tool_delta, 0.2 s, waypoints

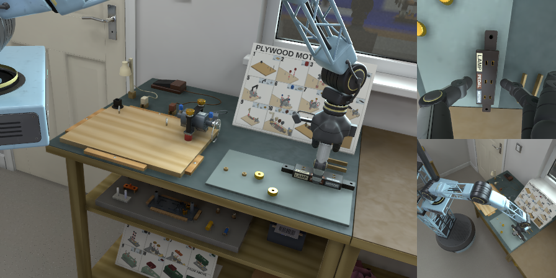R 362 578 937, 0 100 -1, 37 0 93, 59, tips 0 -42 176, 30 122 159, 0 40 178, -30 124 157. Base. Camera 615, 4 48 88, 100 -8 0

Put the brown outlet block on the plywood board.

R500500510500500500501t500499500i500504496m500500500r500500500
